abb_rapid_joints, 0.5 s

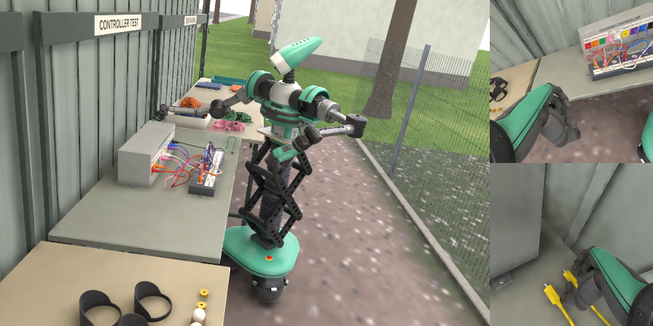R joints 30 40 18 46 54 -59 -25, 520 -594 830, 8 26 -96, 96 -29 0, 14, tips 18 27 107, 17 68 108, 6 44 74, -10 40 66, -21 39 59. L joints 78 80 -74 82 120 -66 -29, 487 406 1041, -16 -25 -95, -86 51 1, 12, tips 17 -28 106, 17 -66 108, 7 -44 74, -9 -40 66, -21 -39 60. Torso joints 313. Base. Camera 1682 1397 1646, -66 -65 -36, -73 67 13
T_ROB_R: MoveAbsJ [30.0,40.1,17.9,46.0,53.5,-58.8,-24.8], vmax, fine, tool0;
T_ROB_R: g_MoveTo 14.1;
T_ROB_R: Set_thumb [17.6,26.6,106.8];
T_ROB_R: Set_index [17.3,67.6,107.7];
T_ROB_R: Set_middle [6.1,43.8,74.0];
T_ROB_R: Set_ring [-9.8,40.3,66.2];
T_ROB_R: Set_little [-21.0,38.7,59.4];
T_ROB_L: MoveAbsJ [77.7,79.8,-73.6,82.4,119.7,-66.1,-29.3], vmax, fine, tool0;
T_ROB_L: g_MoveTo 12.1;
T_ROB_L: Set_thumb [17.2,-27.9,106.2];
T_ROB_L: Set_index [17.3,-66.3,107.5];
T_ROB_L: Set_middle [6.6,-43.6,74.4];
T_ROB_L: Set_ring [-9.5,-40.3,66.3];
T_ROB_L: Set_little [-21.4,-38.7,59.7];
Set_torso [313.5];
Set_base [0.0,0.0,0.0];

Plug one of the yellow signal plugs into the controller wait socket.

T_ROB_R: MoveAbsJ [30.8,39.6,17.7,43.5,53.9,-57.4,-26.7], vmax, fine, tool0;
T_ROB_R: Set_middle [6.1,43.7,73.2];
T_ROB_R: Set_ring [-9.8,40.3,66.0];
T_ROB_R: Set_little [-20.8,38.6,59.3];
T_ROB_L: Set_thumb [17.4,-27.5,106.1];
T_ROB_L: Set_index [17.9,-66.4,107.3];
T_ROB_L: Set_middle [6.6,-43.7,74.6];
T_ROB_L: Set_ring [-9.5,-40.4,65.8];
T_ROB_L: Set_little [-21.2,-39.2,59.5];
Set_base [0.0,0.1,0.0];
